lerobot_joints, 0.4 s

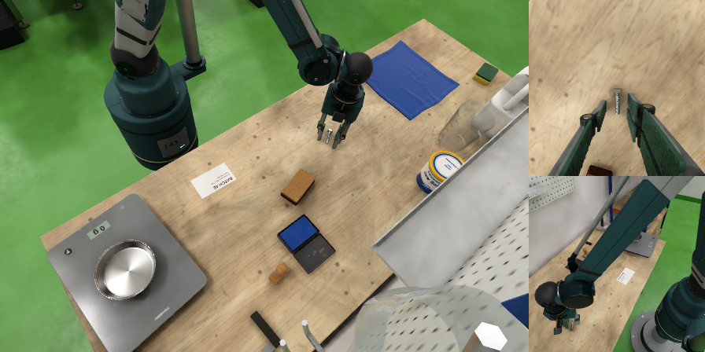R joints -40 22 143 0 90 95, 531 414 26, 0 0 -100, 82 57 0, 45. Torso joints 172. Camera 867 -208 903, -34 34 -88, 62 78 6
{"j1.pos": -39.5, "j2.pos": 22.2, "j3.pos": 143.5, "j4.pos": 0.0, "j5.pos": 90.0, "j6.pos": 94.9, "grip.pos": 28, "t1.pos": 172.0}

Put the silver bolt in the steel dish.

{"j1.pos": -39.5, "j2.pos": 22.2, "j3.pos": 143.5, "j4.pos": 0.0, "j5.pos": 90.1, "j6.pos": 94.8, "grip.pos": 0, "t1.pos": 172.0}
